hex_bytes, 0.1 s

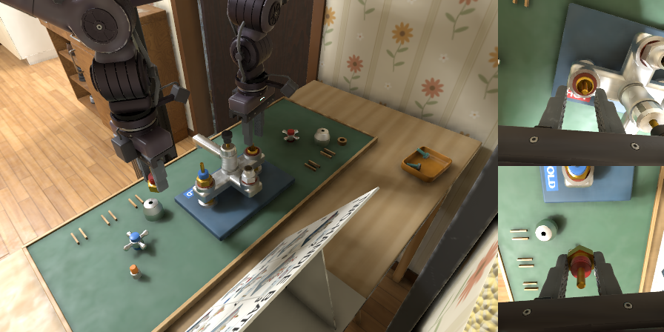R -189 408 431, 0 100 0, 75 0 -67, 29. L -5 449 617, 0 100 0, -58 0 -82, 32. Base. Camera 580, -2 66 75, 100 4 0

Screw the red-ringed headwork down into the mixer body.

9028207917FE80175BFCC82F6EE7C0800800800B4E800800800
